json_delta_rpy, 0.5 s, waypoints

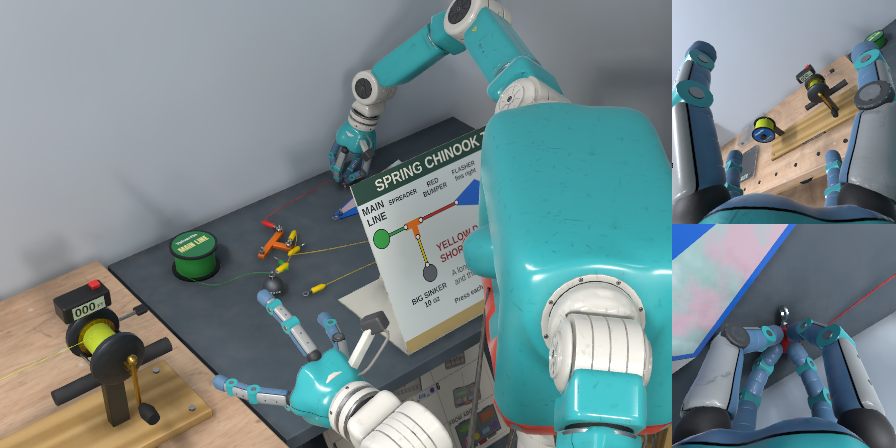R 350 -692 14, 31 6 -95, 81 -53 23, 9, tips 0 -10 122, 12 0 123, 0 12 122, -11 0 122. L 393 323 431, 66 -75 -7, -74 -67 5, 126, tips 0 73 123, 73 0 123, 0 -73 123, -73 0 123. Base. Camera 278 1261 1258, 4 -82 -57, -100 -3 -3

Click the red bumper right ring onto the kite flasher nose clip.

{"right": {"position": {"x": -1.4, "y": 8.7, "z": 10.4}, "rotation": {"roll": -13.2, "pitch": 18.4, "yaw": 9.1}, "grip": 0.00, "thumb": {"thumb_x": 0.0, "thumb_y": 10.8, "thumb_z": -5.9}, "index": {"index_x": -17.8, "index_y": 0.0, "index_z": -10.6}, "middle": {"middle_x": 0.0, "middle_y": -17.5, "middle_z": -10.4}, "ring": {"ring_x": 17.7, "ring_y": 0.0, "ring_z": -11.3}}, "left": {"position": {"x": 0.4, "y": -0.6, "z": 0.0}, "rotation": {"roll": 0.0, "pitch": 0.1, "yaw": 0.0}}, "base": {"forward": 0.2, "left": 0.0, "turn_left": 0.0}}
